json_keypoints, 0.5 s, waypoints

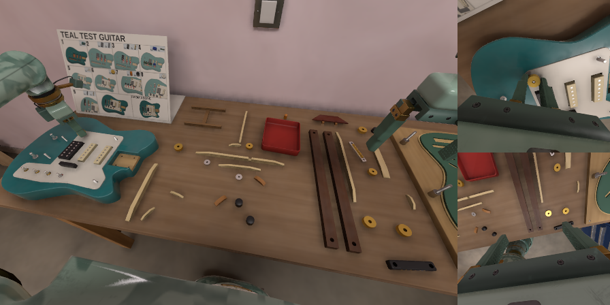R 393 -265 1120, 0 0 -100, 0 -100 0, 110. L 481 587 927, 0 -1 -100, -53 -85 1, 24. Base. Head 10 52. Camera 142 13 1360, 61 11 -79, 17 -98 0
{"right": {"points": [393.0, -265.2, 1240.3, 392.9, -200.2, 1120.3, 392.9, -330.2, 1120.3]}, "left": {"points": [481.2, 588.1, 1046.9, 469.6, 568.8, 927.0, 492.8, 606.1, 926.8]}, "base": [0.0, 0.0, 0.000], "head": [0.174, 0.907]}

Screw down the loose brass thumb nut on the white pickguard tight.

{"right": {"points": [392.9, -265.1, 1240.8, 392.8, -200.2, 1120.7, 392.8, -330.2, 1120.8]}, "left": {"points": [480.0, 587.6, 1045.9, 470.5, 588.9, 925.9, 490.7, 585.6, 926.0]}, "base": [0.1, 0.1, 0.000], "head": [0.173, 0.908]}
